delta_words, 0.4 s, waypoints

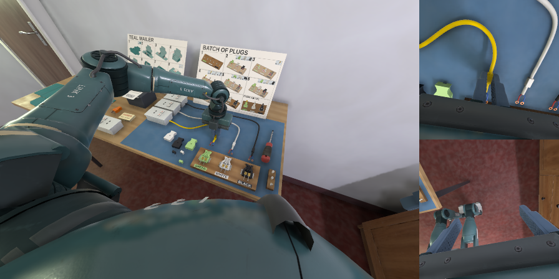R 439 280 62, 0 100 0, 92 0 -39, 110. L 28 453 422, 0 100 0, 92 0 -38, 10. Base. Head 23 49. Camera 481, 0 75 66, 100 0 0

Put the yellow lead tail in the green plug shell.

L left 20 up 25 near 47 close 10 E500500
